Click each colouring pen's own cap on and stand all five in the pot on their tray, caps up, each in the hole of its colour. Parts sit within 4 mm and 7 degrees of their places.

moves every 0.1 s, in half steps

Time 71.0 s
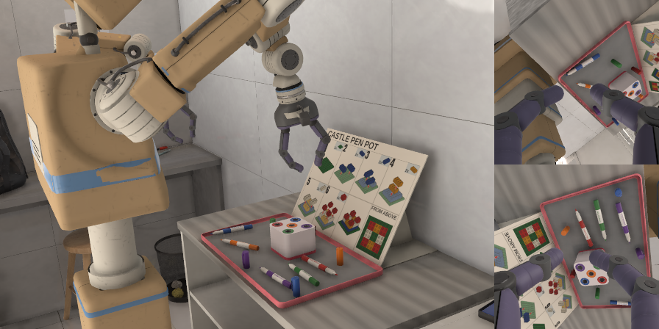C516 R529582536519598510403520488024t500479646i500520646e511492479 L449590658541588475591459504025t500521646i500480646e367515666

L556518445434428490500e480604514
L567510431423430493500e495614511
Re502500501 L576502417417438497500e510622507
L583494407415450501500e532622502
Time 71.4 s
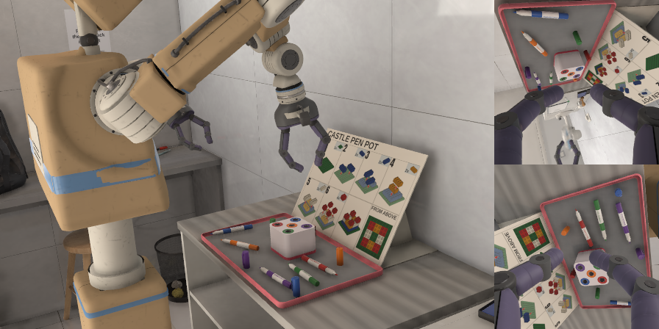C516 R529582536519598510403520488024t500479646i500520646e511492479 L464593644562566458570476567025t500521646i500480646e365539668

L586490402423468507500e557608501
L575492410442486509500e575582501
L560496423467504508500e579550503
L542502436487514509500e578522505
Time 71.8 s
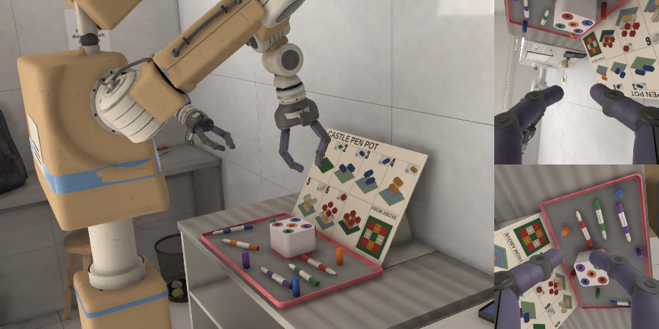C516 R529582536519598510403520488024t500479646i500520646e511492479 L481592625565548441561513578025t500521646i500480646e379556669

L534504445499518511500e584504506
L532504449508522511500e589490504
L527504453513524511500e590478502
L523502462516522512500e587464500
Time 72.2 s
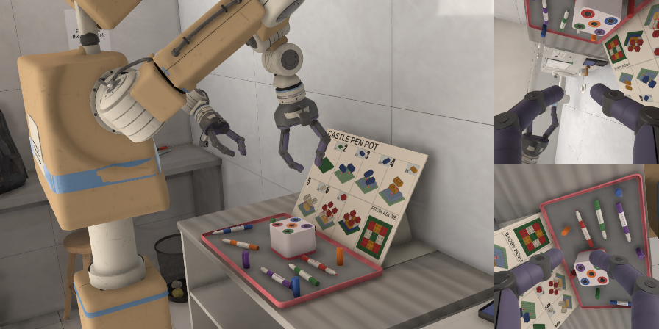C516 R529582536520598510403521488024t500479646i500520646e511492479 L488593614551555433572516568025t500521646i500480646e397555670

L519502474522520513500e584454497
L518500486529520514500e584440492
L513498500531518513500e572432489
L513496515534512512500e567428486
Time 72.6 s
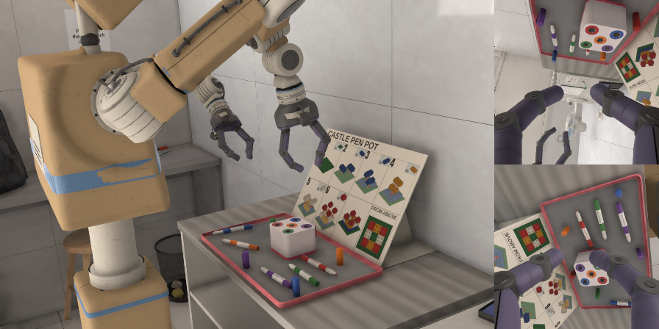C516 R529582536519598510403521488024t500479646i500520646e511492479 L491595611537569437579513560025t500521646i500480646e414543668

L512492526537508511500e556420481
L508488537539506512500e550418480
L506484547539502512500e541422476
L508478553538496510500e534424472
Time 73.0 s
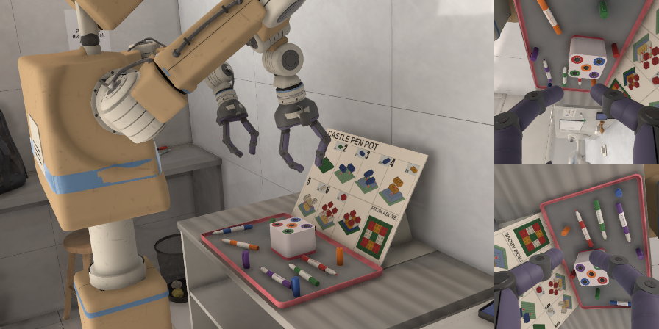C516 R529582536519598510403521488024t500479646i500520646e511492479 L494594620526588459582503558025t500521646i500480646e423526664

L505478558538492510500e528428469
L503474562538488510500e526430466
L502474559534486508500e521440466
L500472555530486506500e516446468
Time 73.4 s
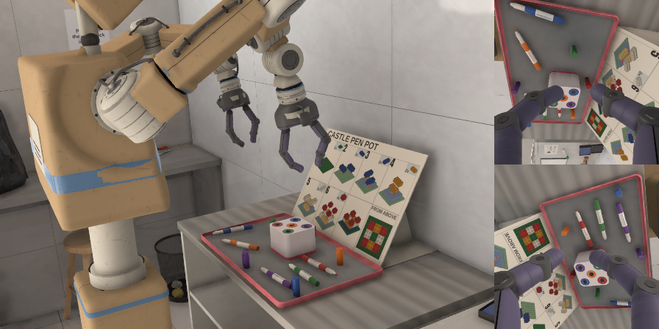C516 R529582536519598510403520488024t500479646i500520646e511492479 L495590632522596483578493563025t500521646i500480646e428511658

L499472553527486504500e512454470
L498472546523486502500e511462474
L497476538520488501500e509470478
L497480530515492501500e507478481
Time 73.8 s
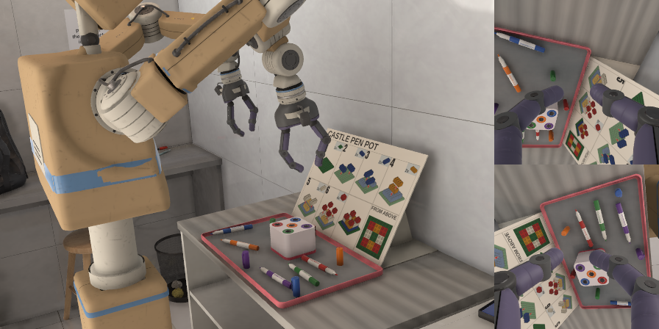C516 R529582536519598510403520488024t500479646i500520646e511492479 L495584644520598503571483568025t500521646i500480646e428502653

L497486516511494501500
L497492505
hold
hold
hold
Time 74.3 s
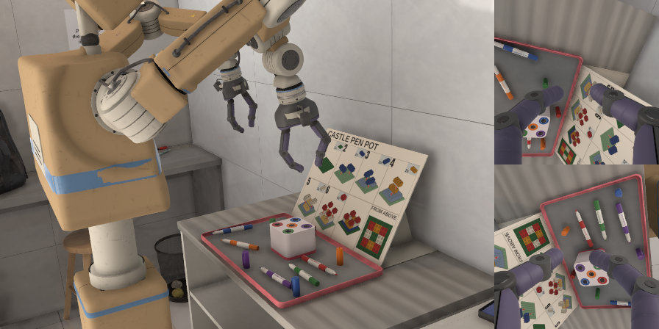C516 R529582536519598510403520488024t500479646i500520646e511492479 L495582648519598510569479570025t500521646i500480646e429501652

hold
hold
L496498498
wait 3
R498502499 L496500498
R498512499e513532500 L496510498e506528505
R496524498e520558496 L498524499e507552508
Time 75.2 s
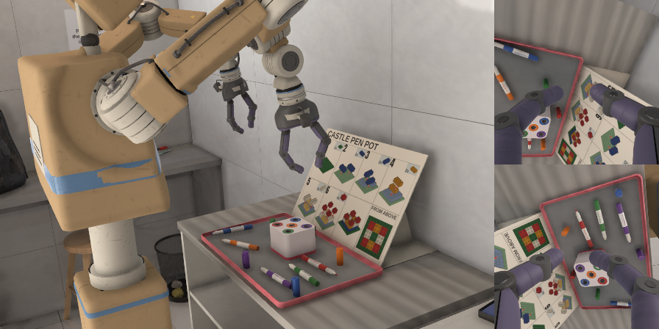C516 R529583536519598510403521488024t500479646i500520646e512494479 L494583648520598510569479570025t500521646i500480646e429503652

R499538497e520572496 L498540499e509566509
R499548497e520576501 L498548499e509568509
R498552499e521576503 L496552498e509570509
R498546499e514566503 L496544498e508562506
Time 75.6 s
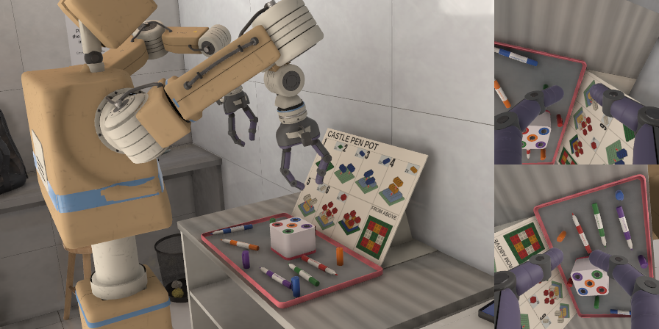C516 R529594536519598510403520488024t500479646i500520646e516510478 L494594648519598509569480570025t500521646i500480646e430517655

R496540498e510560503 L496540498e507556504
R496540498e510562503 L499542497e508556502
R498540499e510560503 L499540497e508556502
R498540499e509558504 L498538499e508554502
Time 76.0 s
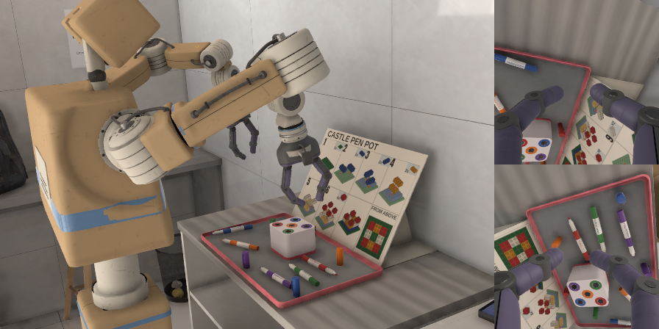C516 R529603536519598510403520488024t500479646i500520646e518523478 L494604648520598509569479570025t500521646i500480646e430529656

R498540499e510558503 L496540498e507556504
R497538496e510558503 L497538496e508554502
R496538498e509556504 L496538498e506548501
R498536499e507554504 L498536499e506544501
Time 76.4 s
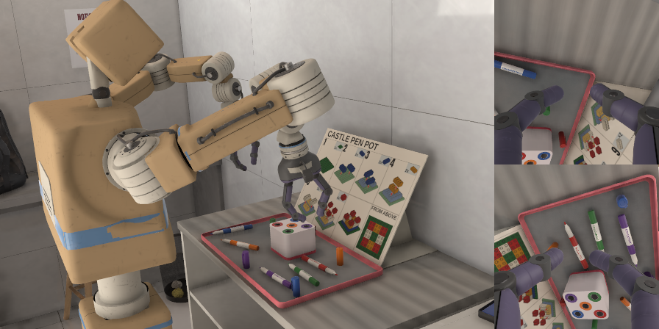C516 R529611536519598510403520488024t500479646i500520646e520535478 L494612648519598510569480570025t500521646i500480646e431540657

R498534499e505548504 L499534497e505540498
R498528499e501538503 L499526497e504536497
R496514498e499524502 L496514498e504524497
L496502498
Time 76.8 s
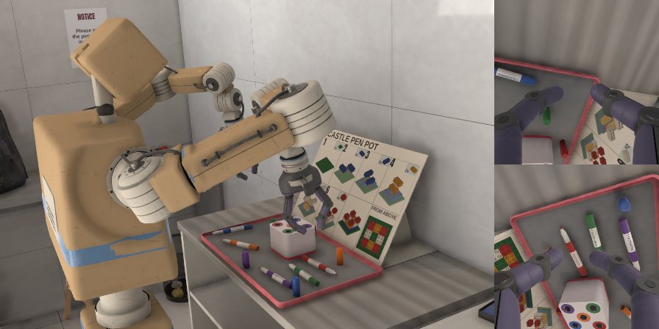C516 R529619536519598510403520488024t500479646i500520646e521543478 L494619648519598509569480570025t500521646i500480646e431547657

hold
hold
hold
R499500497
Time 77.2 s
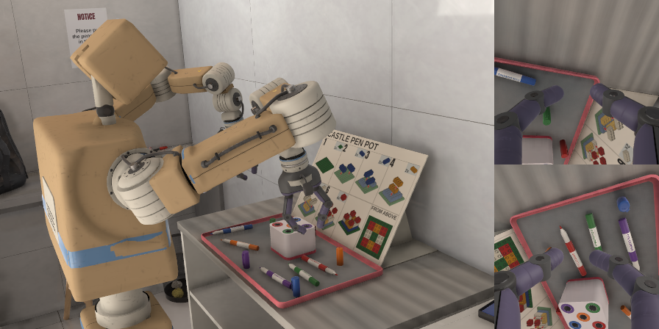C516 R529618536519598510403521488024t500479646i500520646e521543478 L494619648519598510569479570025t500521646i500480646e431547657

R503506504501498503500
R510522520500490509500e501504516
R519538538499482515500e498498532
R527548549502476519500e499508544
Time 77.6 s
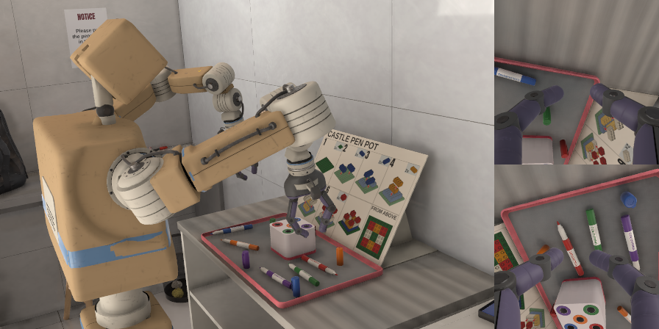C516 R531623540512599510403514481024t500479646i500520646e520543481 L494619648519598510569479570025t500521646i500480646e431547657

R530554553504474520500e503528553 L498498499
R530558553506474521500
R524556543505478516500
R512548521503488508500
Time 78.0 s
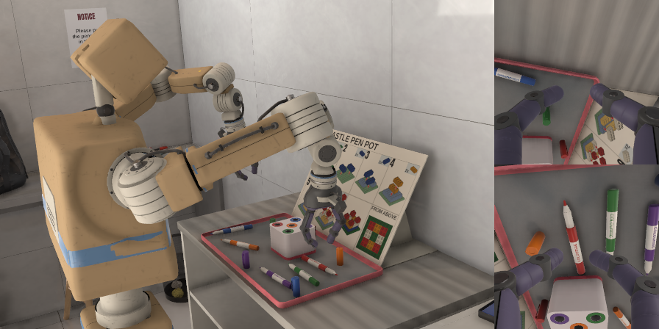C516 R537636551495599513407500464024t500479646i500520646e521551493 L494619648519598510569479570025t500521646i500480646e431547657

R502532505
R498514499503500499500
hold
hold
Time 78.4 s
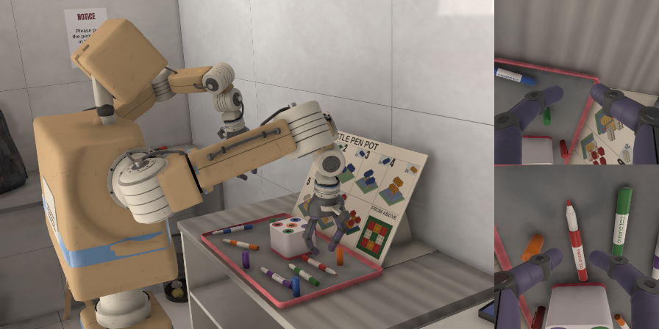C516 R537640552494599514407500463024t500479646i500520646e522554494 L494619648520598510569479570025t500521646i500480646e431547657

R497516496
R497534496
R497546496
R499546497
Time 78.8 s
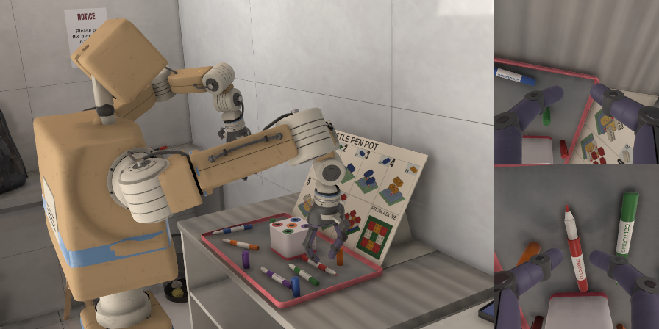C516 R537647552494599514407500463024t500479646i500520646e522558494 L494619648519598510569480570025t500521646i500480646e431547657

R499536497
R496520498
hold
hold
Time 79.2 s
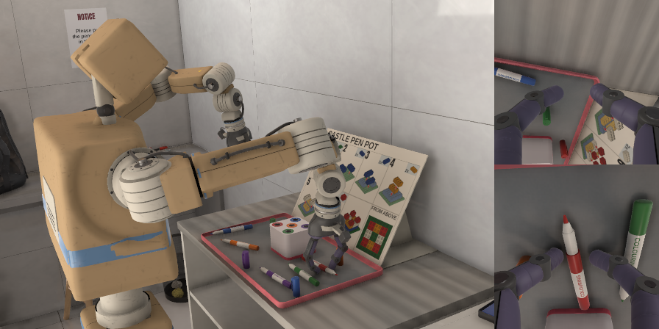C516 R537652552494599514407500463024t500479646i500520646e523561495 L494619648519598510569480570025t500521646i500480646e431547657

hold
Rt500505500i500496500
R499498497
Rt500506500i500495500
Rt500506500i500495500
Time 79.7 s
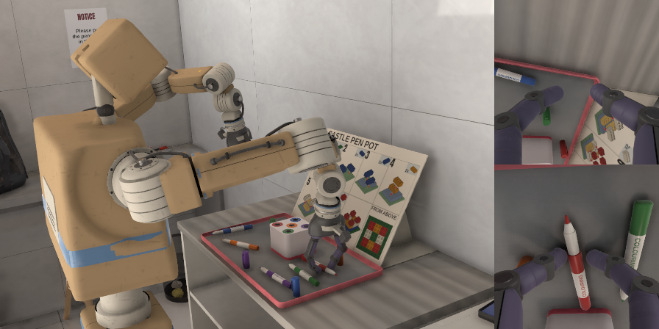C516 R537652552494599514407500463017t500483646i500517646e523561495 L494619648519598510569480570025t500521646i500480646e431547657

Rt500506500i500496500
Rt500506499i500495500
Rt500502499i500499500
Rt500504498i500494498
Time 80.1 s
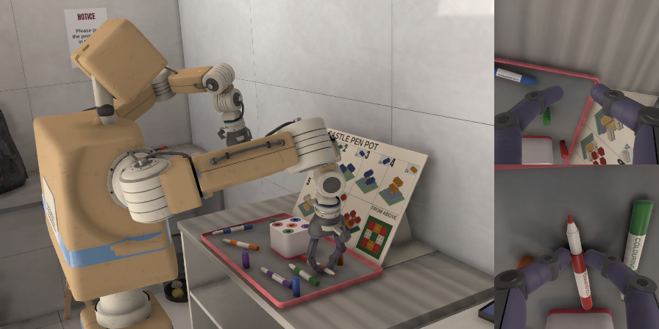C516 R538652552494599514407500463011t500487647i500514647e523561495 L494619648519598510569480570025t500521646i500480646e431547657

Rt500507497i500489495
Rt500509496i500487494
hold
Rt500509496i500488495
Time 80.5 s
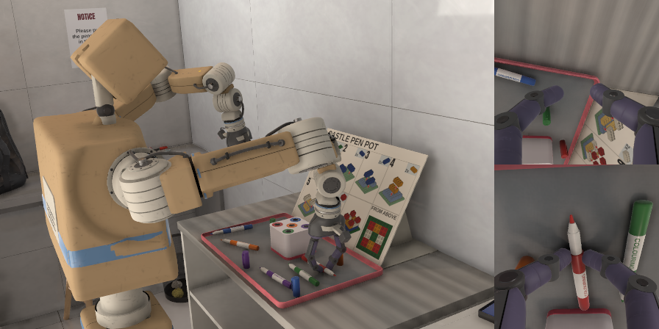C516 R537653552494599514407500463008t500487646i500513646e523561495 L494619648519598510569480570025t500521646i500480646e431547657

Rt500509497
hold
hold
R496472498
